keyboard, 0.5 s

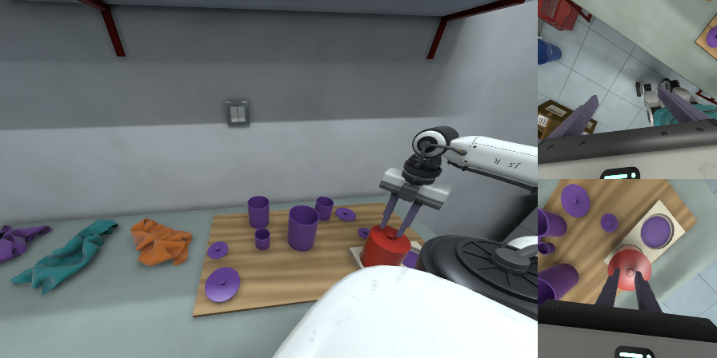R 359 388 375, 0 100 0, 67 0 -74, 32. L -394 168 -134, 0 100 0, 68 0 74, 128. Base. Head -47 31. Camera 579, 0 51 86, 100 0 0

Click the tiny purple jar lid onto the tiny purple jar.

R> a56 r20 w76 q8
